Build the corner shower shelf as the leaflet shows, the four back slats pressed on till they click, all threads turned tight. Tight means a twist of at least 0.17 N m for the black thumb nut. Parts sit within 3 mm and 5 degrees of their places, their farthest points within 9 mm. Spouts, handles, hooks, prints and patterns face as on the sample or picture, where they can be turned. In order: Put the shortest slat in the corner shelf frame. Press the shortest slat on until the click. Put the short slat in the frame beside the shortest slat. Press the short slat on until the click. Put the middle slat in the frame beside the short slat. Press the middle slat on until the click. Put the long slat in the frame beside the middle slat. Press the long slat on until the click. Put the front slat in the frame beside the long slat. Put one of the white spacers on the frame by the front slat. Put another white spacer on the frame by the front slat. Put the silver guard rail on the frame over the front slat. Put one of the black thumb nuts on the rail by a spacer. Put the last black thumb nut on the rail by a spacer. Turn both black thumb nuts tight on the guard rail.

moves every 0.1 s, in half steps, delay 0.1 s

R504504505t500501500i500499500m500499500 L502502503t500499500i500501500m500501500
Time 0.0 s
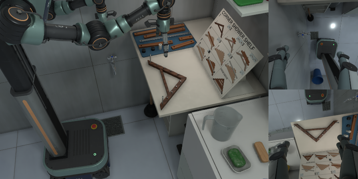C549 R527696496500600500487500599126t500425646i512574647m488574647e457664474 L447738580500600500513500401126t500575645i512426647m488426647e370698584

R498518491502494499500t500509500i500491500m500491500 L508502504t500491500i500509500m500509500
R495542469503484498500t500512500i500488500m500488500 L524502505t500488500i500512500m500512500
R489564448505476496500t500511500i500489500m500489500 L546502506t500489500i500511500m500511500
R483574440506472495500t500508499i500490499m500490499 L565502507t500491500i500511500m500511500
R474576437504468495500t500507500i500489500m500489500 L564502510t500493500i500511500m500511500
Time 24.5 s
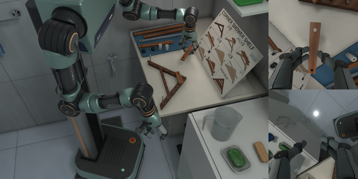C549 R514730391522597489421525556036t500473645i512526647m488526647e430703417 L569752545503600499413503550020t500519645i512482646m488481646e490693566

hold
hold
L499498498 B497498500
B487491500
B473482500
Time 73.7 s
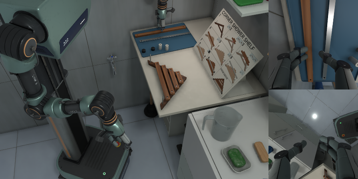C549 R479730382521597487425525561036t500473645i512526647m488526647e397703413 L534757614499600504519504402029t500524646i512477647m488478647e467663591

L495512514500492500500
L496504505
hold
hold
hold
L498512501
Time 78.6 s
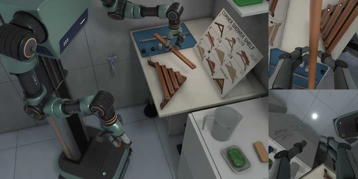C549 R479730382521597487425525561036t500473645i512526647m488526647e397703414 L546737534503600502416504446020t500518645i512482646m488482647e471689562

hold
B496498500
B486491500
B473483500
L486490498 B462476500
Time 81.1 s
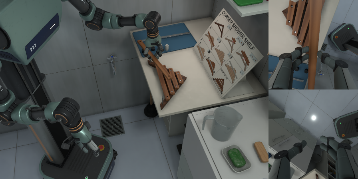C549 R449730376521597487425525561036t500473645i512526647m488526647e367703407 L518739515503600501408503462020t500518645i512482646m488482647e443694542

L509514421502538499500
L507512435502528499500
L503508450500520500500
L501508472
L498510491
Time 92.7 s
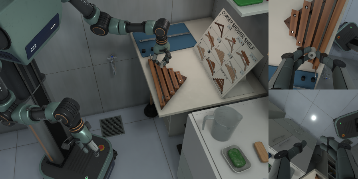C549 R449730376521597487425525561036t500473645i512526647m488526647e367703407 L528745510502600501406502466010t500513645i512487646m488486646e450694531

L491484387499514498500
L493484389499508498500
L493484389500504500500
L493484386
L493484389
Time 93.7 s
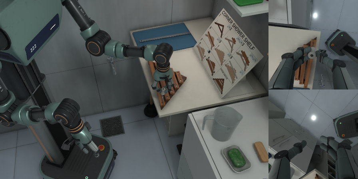C549 R449730375521597487425525561036t500473645i512526647m488526647e367703407 L526740459502600501404502473010t500513645i512487646m488486646e452688491

L500508503
L500504503
L500500503
hold
hold
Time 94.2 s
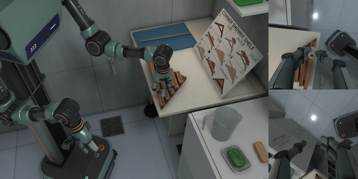C549 R449730376521597487425525561036t500473645i512526647m488526647e367703407 L526741460503600500404503473010t500513645i512487646m488486646e451689491

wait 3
L498498504
hold
hold
Lt500494498
hold
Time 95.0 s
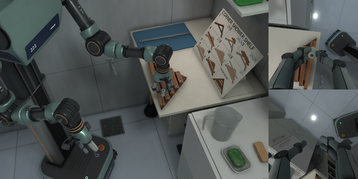C549 R449730376521597487425525561036t500473645i512526647m488526647e367703407 L526741460503600500404503473010t500513645i512487646m488486646e451689492

hold
L498500501502500499500
L498502501502500496500
L496504501
L496504501502500496500
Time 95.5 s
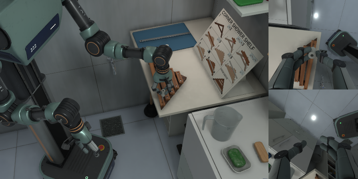C549 R449730376521597487425525561036t500473645i512526647m488526647e367703407 L526742460504600501404504473010t500514645i512487646m488487646e450689491

L497506502
L498508501
L498512501
L498514501
L497514502
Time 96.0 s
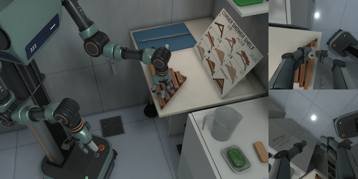C549 R449730376521597487425525561036t500473645i512526647m488526647e367703407 L526745460505600502404506474010t500514645i512487646m488487646e450689491

L498512501
L498508501
hold
hold
L498498501
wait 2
L498512501
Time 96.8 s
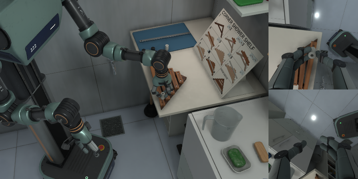C549 R449730376521597487425525561036t500473645i512526647m488526647e367703407 L526747460505600502404506474010t500514645i512487646m488487646e450690492

L498526501
L497536502
L498534501
L498526501
L498512501
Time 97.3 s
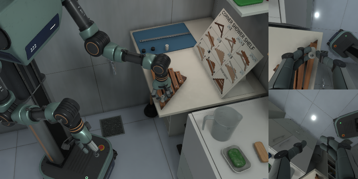C549 R449730376521597487425525561036t500473645i512526647m488526647e367703407 L526755460505600502404506474010t500514645i512487646m488487646e451689492

L497504500
L496502501
hold
L498498501
hold
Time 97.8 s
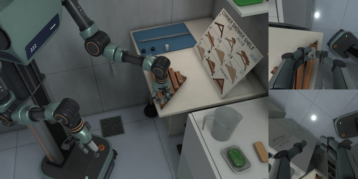C549 R449730376521597487425525561036t500473645i512526647m488526647e367703407 L526756460505600502404506473010t500513645i512487646m488487646e450690492

hold
L498498501t500496499i500503499m500503499
L498500501t500499500i500501500m500501500
L498498501t500502500i500498500m500498500
L498494501t500503500i500497500m500497500
L498474501t500504500i500496500m500496500
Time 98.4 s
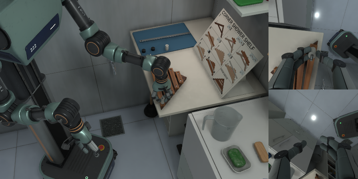C549 R449730376521597487425525561036t500473645i512526647m488526647e367703407 L526756460505600502404506473012t500515645i512486646m488485646e451689492

L498450507t500505500i500494500m500494500
L497434530499496498500t500505500m500496500
L497438557500492500500
L497468587500492500500m500499500
L497504604500490500500
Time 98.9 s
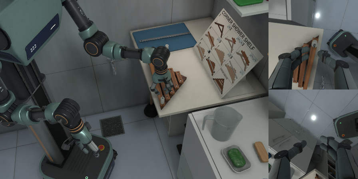C549 R449730375521597487425525561036t500473645i512526647m488526647e367703407 L525744468506600502405506470024t500521645i512480646m488480646e448693499

L497522614500490500500
L497524611500490500500
L496526612501490502500
L495524605500492500500
L497516584500496500500
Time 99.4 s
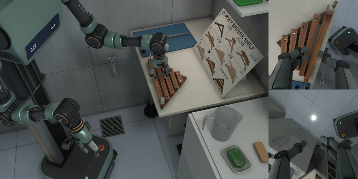C549 R449730376521597487425525561036t500473645i512526647m488526647e367703407 L525750497505600503408506462025t500522645i512480646m488480646e446697523

L497510560
L498506531
hold
hold
hold
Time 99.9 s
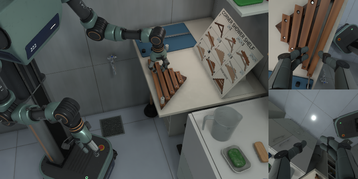C549 R449730376521597487425525561036t500473645i512526647m488526647e367703407 L525752508505600502408506461025t500522645i512480646m488480646e445696530

hold
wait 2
L497498500
hold
hold
B502504500
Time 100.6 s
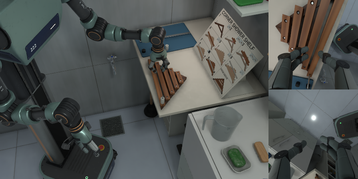C549 R449730376521597487425525561036t500473645i512526647m488526647e367703407 L525752508505600503408506461025t500522645i512480646m488480646e445696529

B508514500
B517528499
B523538499
B524540499
B520533500
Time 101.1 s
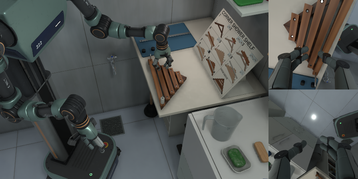C549 R460730384522597487425525561036t500473645i512526647m488526647e380703418 L535752516506600503408506461025t500522645i512480646m488480646e459696540

B512520500
hold
hold
hold
hold
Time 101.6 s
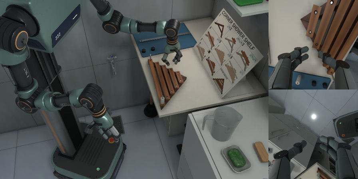C549 R466730389521597487425525561036t500473645i512526647m488526647e383703421 L541751521505600503408506461025t500522645i512480646m488480646e462696543

hold
hold
hold
hold
hold
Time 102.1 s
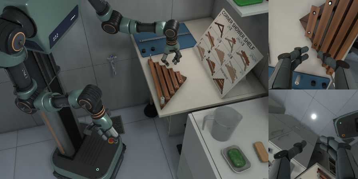C549 R468730390521597487425525561036t500473645i512526647m488526647e384703422 L543753522505600502408505461025t500522645i512480646m488480646e463696544

hold
L497498520
L499502543
L499504570498496501500
L495502588498492501500
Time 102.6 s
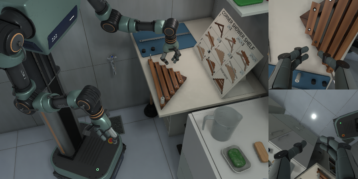C549 R467730390521597487425525561036t500473645i512526647m488526647e384703421 L542752527505600503408506461025t500522645i512480646m488480646e462695550

L494500599498490501500
L492502598498490501500
L495502598498488501500
L496502595500490503500
L496502595500490503500
